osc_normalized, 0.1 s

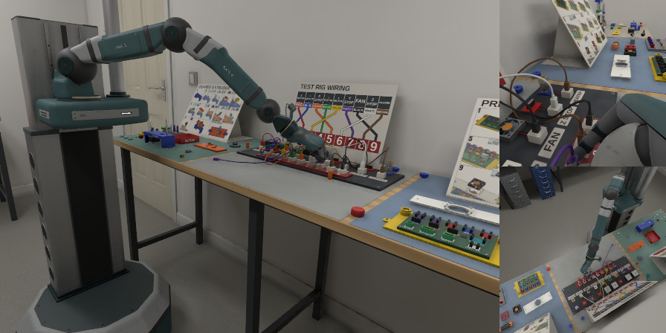R 641 535 53, -1 66 -75, 100 -4 -5, 0, tips 15 37 124, 16 58 126, 7 45 63. Base. Camera 1165 -339 297, -67 69 -27, 71 70 3

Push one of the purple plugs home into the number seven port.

[0.000, 0.006, -0.007, 0.000, 0.000, 0.000, 0.99, 0.006, 0.045, -0.026, 0.005, -0.051, -0.032, 0.000, 0.000, 0.000, 0.000, 0.000, 0.000]
